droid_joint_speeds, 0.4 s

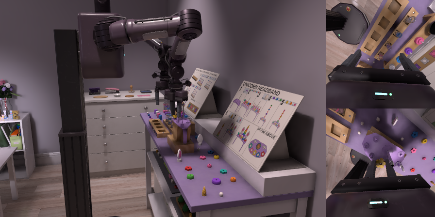R joints 99 21 -117 113 -65 -2 -37, 378 -56 173, 0 0 -100, 59 -80 0, 27. L joints 106 52 -125 121 -65 -3 96, 384 219 182, 0 0 -100, 86 51 0, 110. Torso joints 844. Base. Camera 57 -1337 514, 19 95 -23, 98 -20 -1

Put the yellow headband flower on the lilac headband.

[-0.04, -0.01, -0.03, -0.03, 0.03, -0.04, -0.02, 0.62, 0.00, 0.00, 0.00, 0.00, 0.00, 0.00, 0.00, 0.00, 0.000, 0.000, 0.000, 0.000]
